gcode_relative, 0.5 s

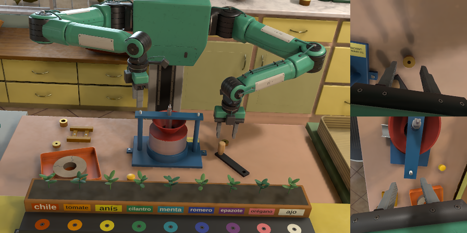R 566 -120 1010, 1 1 -100, 96 27 1, 50. L 510 224 831, 0 0 -100, 0 100 0, 50. Base. Camera 1823 -74 1791, -83 6 -56, 3 100 6

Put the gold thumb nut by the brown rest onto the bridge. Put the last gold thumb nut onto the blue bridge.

T1 G91 G1 X-4.2 Y-117.0 Z0.0 A0.0 B-0.1 C14.9 S49.7
